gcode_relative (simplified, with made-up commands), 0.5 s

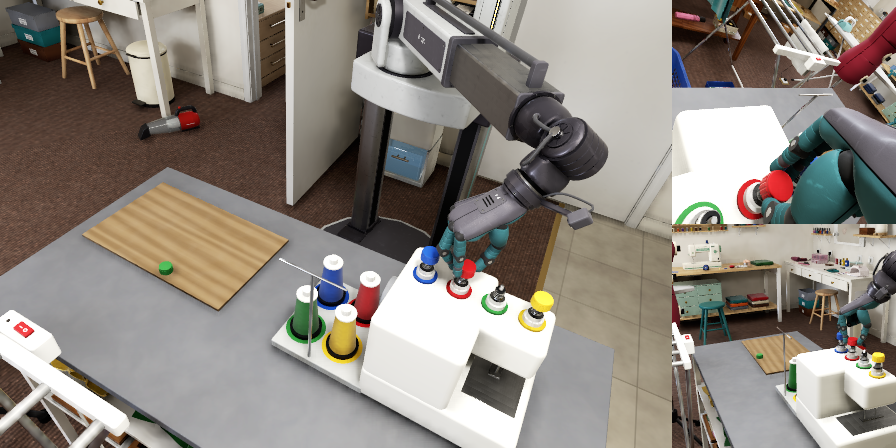R 637 426 277, 1 2 -100, 66 -75 -1, 22, tips 14 26 122, 23 62 123, 6 63 123, -8 28 65, -17 31 56. Base. Camera 1201 523 798, -65 -39 -65, -56 82 6

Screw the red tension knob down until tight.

G91 G1 X0.1 Y-0.3 Z0.7 A-0.1 B0.3 C-25.7 S7.2
M100 (thumb) 1.3 1.4 0.1
M100 (middle) -0.3 1.0 0.2
